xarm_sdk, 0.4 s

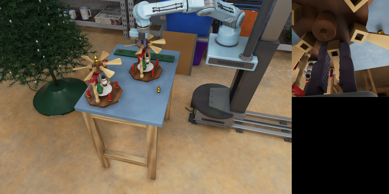R 554 440 980, -1 -2 -100, -100 3 1, 14. Base. Camera 261 1422 1580, 20 -68 -71, -96 -27 -2
arm.set_servo_cartesian([553.6, 440.3, 979.7, 179.5, -1.3, -91.9])
arm.set_gripper_position(169)
base.move(0.0, 0.0, 0.0)

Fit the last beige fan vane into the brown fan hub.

arm.set_servo_cartesian([553.4, 440.4, 976.3, 179.5, -1.3, -91.9])
arm.set_gripper_position(5)
base.move(-0.2, 0.0, 0.0)
